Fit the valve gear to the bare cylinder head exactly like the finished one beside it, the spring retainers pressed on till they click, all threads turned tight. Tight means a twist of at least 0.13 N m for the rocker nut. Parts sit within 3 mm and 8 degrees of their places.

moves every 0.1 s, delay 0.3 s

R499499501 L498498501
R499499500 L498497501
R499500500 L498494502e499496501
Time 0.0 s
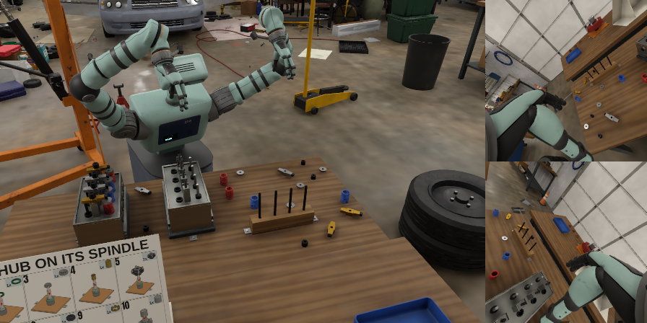C532 R450610512500600501552501414080t513490603i518589604m503590605e374604531 L536614586500600500448500585081t513510603i518411604m503410605e543626650

L498491502e498492504
Re498495497 L497489502e498489505
Re497494497 L497488502e497487505
R499500500e496493497 L498486502e497485505
Re496491497 L499483501499500499500e497483505
Re495489497 L499482501e497480506
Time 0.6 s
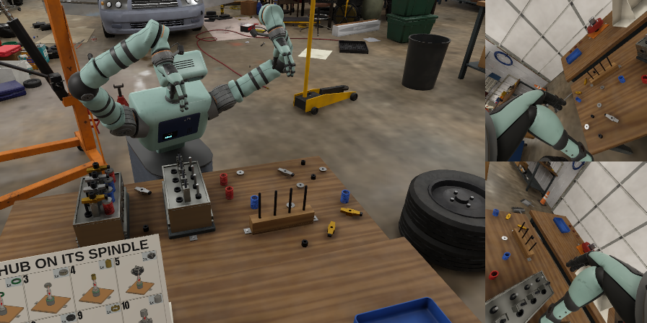C532 R450610512500600500552501414080t513490603i518589604m503590605e373603530 L536611587500600500448500585081t513510603i518411604m503410605e542622651

R499500500e495488498 L498481501e496478506
Re495487498 L498479501e496477505
Re495487498 L498479501e496476505
Re495486499 L499478500e495475505
Re496487499 L499478500e496476503
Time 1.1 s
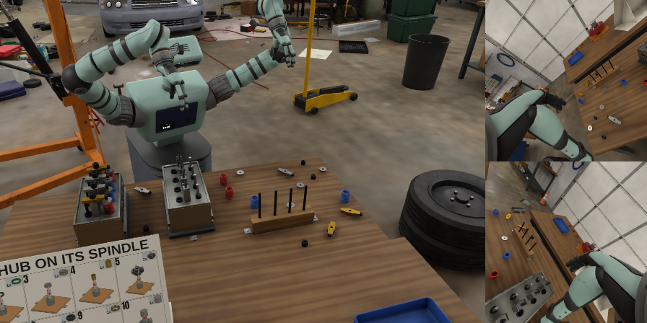C532 R450610512500600500552500414080t513490603i518589604m503590605e370596530 L535602587501600499448501585081t513510603i518411604m503410605e540611655

Re496486500 L499478500e496476503
Re496486500 L499478500e496476503
Re497486500 L499478500e496476503
R498499501e497486501 L499479500500500500500e496476503
Re497487501 L498481500e496478503
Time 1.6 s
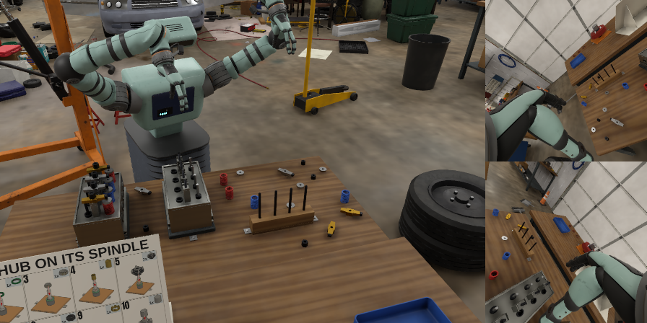C532 R450610512500600500552501414080t513490603i518589604m503590605e366588530 L535590587501600499448501585081t513510603i518411604m503410605e537598659

R499498501e498488500 L499482500e497480502
Re499487500 L500483500e498480503
R499498500e499488501 L500486500e498482503
Re499492500 L499488500500500500500e498486501
Re500495500 L499490500e499490498
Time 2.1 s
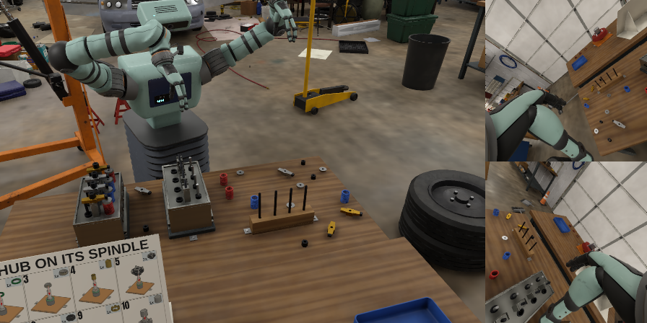C532 R450610512499600500552501414080t513490603i518589604m503590605e364580531 L535579587500600499448501585081t513510603i518411604m503410605e535585661

R499497500 L499491499e499492498
L499494499500500500500e499495498
hold
hold
hold
